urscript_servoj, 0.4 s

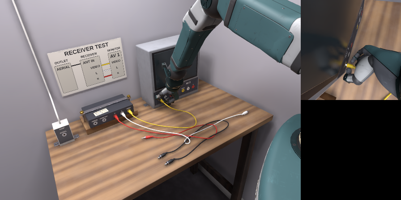R joints 31 64 82 9 106, 651 -321 39, 72 25 -65, -35 -69 -64, 12, tips 17 28 107, 17 66 108, 7 44 69. Torso joints 717. Camera 151 368 568, 54 -66 -52, -80 -59 -8
servoj([0.5399, 1.1222, 1.4241, 0.1563, 1.8480])
rq_move(222)
set_thumb([0.017, 0.028, 0.107])
set_index([0.017, 0.066, 0.108])
set_middle([0.007, 0.044, 0.069])
set_torso([0.717])

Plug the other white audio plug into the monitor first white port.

servoj([0.5640, 1.0280, 1.5600, 0.1138, 1.8391])
rq_move(224)
set_thumb([0.017, 0.028, 0.106])
set_index([0.017, 0.067, 0.107])
set_middle([0.007, 0.043, 0.074])
